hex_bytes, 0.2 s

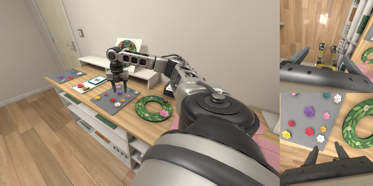R -119 318 481, 0 100 0, 100 0 -6, 54. L -349 52 20, 0 100 0, 56 0 83, 110. Base. Head -56 35. Camera 447, 0 57 82, 100 0 0

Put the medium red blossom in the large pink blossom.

800800800800800800837800800800800800800000945800806800800
